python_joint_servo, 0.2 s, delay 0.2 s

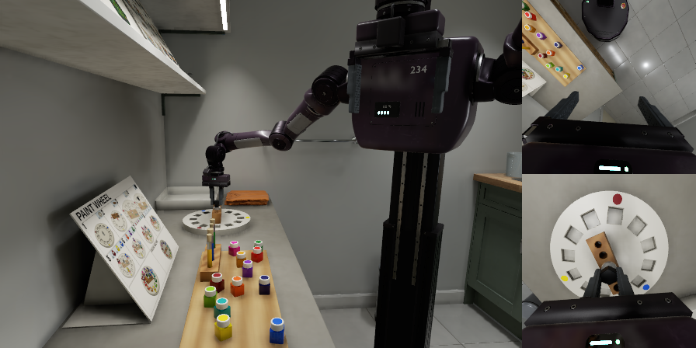R joints 152 132 -104 43 -83 -52 156, 78 -743 99, 0 0 -100, 45 -89 0, 26. L joints 141 16 -123 90 -75 48 157, 490 82 486, 0 0 -100, 0 100 0, 110. Torso joints 859. Base. Camera 999 236 470, -77 -61 -18, -63 78 1
right.servo_j([2.658, 2.303, -1.814, 0.751, -1.453, -0.912, 2.730])
right.gripper.move(0.026)
left.servo_j([2.459, 0.272, -2.150, 1.578, -1.301, 0.842, 2.737])
left.gripper.move(0.110)
torso.move(0.859)
base.move(0.000, 0.000, 0.000)

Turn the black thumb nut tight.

right.servo_j([2.796, 2.363, -1.648, 0.762, -1.446, -1.162, 3.046])
right.gripper.move(0.000)
